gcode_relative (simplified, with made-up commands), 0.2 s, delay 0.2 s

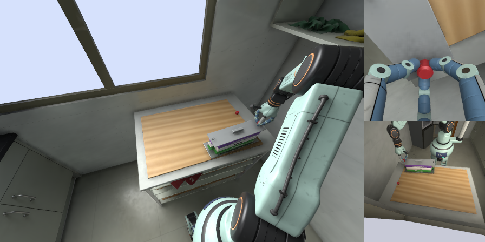R 352 -413 974, 0 0 -100, 52 -85 0, 17, tips 0 -16 146, 14 8 146, -15 9 146. Base. Camera 44 185 1552, 62 -21 -76, -32 -95 0

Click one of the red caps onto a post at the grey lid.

G91 G1 X0.1 Y0.2 Z-7.0 A0.0 B0.0 C0.0 S19.7
